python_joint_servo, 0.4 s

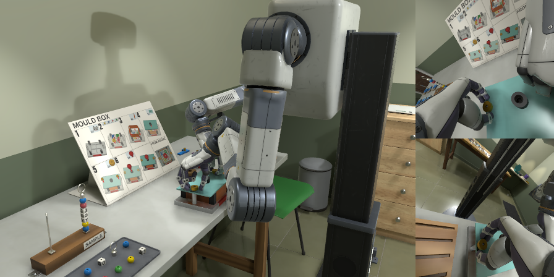R joints 49 34 -79 92 93 -84 -101, 371 -110 77, 0 0 -100, -90 44 0, 28, tips 15 25 124, 24 68 125, 6 68 126, -10 40 66, -21 39 59. L joints -1 12 -52 116 -29 -94 69, 364 48 78, 0 -1 -100, -93 -36 0, 29, tips 15 -25 125, 24 -69 125, 7 -69 125, -10 -40 66, -21 -40 59. Torso joints 859. Base. Camera -198 970 574, 46 -83 -30, -87 -49 1
right.servo_j([0.851, 0.592, -1.381, 1.604, 1.615, -1.463, -1.770])
right.gripper.move(0.028)
right.move_thumb(0.015, 0.025, 0.124)
right.move_index(0.024, 0.068, 0.125)
right.move_middle(0.006, 0.068, 0.126)
right.move_ring(-0.010, 0.040, 0.066)
right.move_little(-0.021, 0.039, 0.059)
left.servo_j([-0.018, 0.206, -0.908, 2.030, -0.506, -1.644, 1.206])
left.gripper.move(0.029)
left.move_thumb(0.015, -0.025, 0.125)
left.move_index(0.024, -0.069, 0.125)
left.move_middle(0.007, -0.069, 0.125)
left.move_ring(-0.010, -0.040, 0.066)
left.move_little(-0.021, -0.040, 0.059)
torso.move(0.859)
base.move(0.000, 0.000, 0.000)

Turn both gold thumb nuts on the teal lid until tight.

right.servo_j([0.844, 0.599, -1.376, 1.613, 1.612, -1.451, -1.745])
right.gripper.move(0.021)
right.move_thumb(0.015, 0.028, 0.124)
right.move_index(0.024, 0.064, 0.125)
right.move_middle(0.006, 0.063, 0.125)
right.move_ring(-0.010, 0.040, 0.065)
right.move_little(-0.021, 0.040, 0.059)
left.servo_j([-0.011, 0.213, -0.916, 2.031, -0.493, -1.638, 1.178])
left.gripper.move(0.020)
left.move_thumb(0.015, -0.031, 0.125)
left.move_index(0.024, -0.064, 0.125)
left.move_middle(0.007, -0.064, 0.125)
